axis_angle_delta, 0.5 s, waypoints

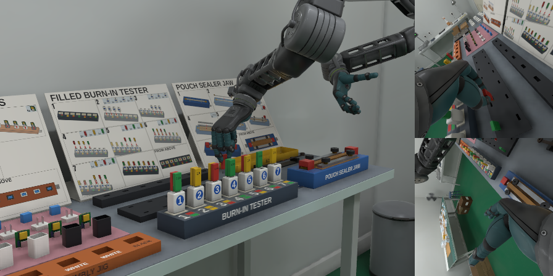R -14 -20 257, -84 54 2, 38 62 -68, 96, tips 15 -12 123, 21 106 124, 4 106 125, -13 107 122. L 308 271 95, 2 -3 -100, -37 -93 2, 5, tips 15 -33 123, 16 -60 124, 7 -44 63, -10 -43 56. Base. Camera -150 1523 391, 37 -91 -18, -93 -37 0

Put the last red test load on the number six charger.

right position: 0.1 0.0 0.0; thumb: 0.0 0.0 0.0; index: 0.0 0.0 0.0; middle: 0.0 0.0 0.0; ring: 0.0 0.0 0.0
left position: -12.1 5.1 8.2; rotation: 0.79 0.44 -0.42 2.0; gripper: 0.0; thumb: 0.1 -1.3 -0.4; index: 0.2 1.2 -0.4; middle: 0.0 0.0 0.0; ring: 0.0 0.0 0.0
base: 0.0 0.0 0.0
